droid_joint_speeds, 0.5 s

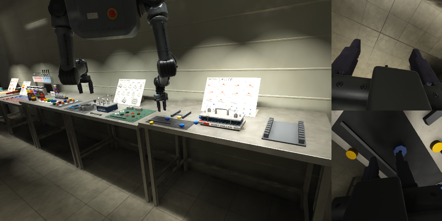R joints -18 8 -8 94 -19 -75 0, 296 -215 94, 0 0 -100, 47 -88 0, 35. L joints -12 2 13 114 19 -104 -48, 341 361 259, 0 0 -100, -29 -96 0, 94. Torso joints 761. Base. Camera -1034 -328 505, 95 6 -30, 4 -100 -8

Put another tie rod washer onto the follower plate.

[0.56, -0.16, -0.62, -0.73, 0.39, 0.16, 0.18, 0.63, 0.00, 0.00, 0.00, 0.00, 0.00, 0.00, 0.00, 0.00, 0.000, 0.000, 0.000, 0.000]
